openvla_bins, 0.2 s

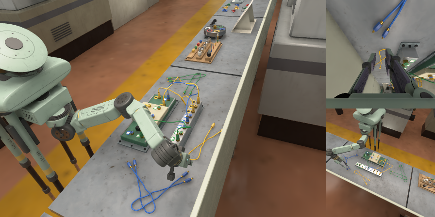R 98 228 949, 38 32 87, -88 -18 45, 24. Base. Camera 893, -9 -77 -63

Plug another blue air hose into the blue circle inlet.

127 134 129 145 138 150 52 128 128 128
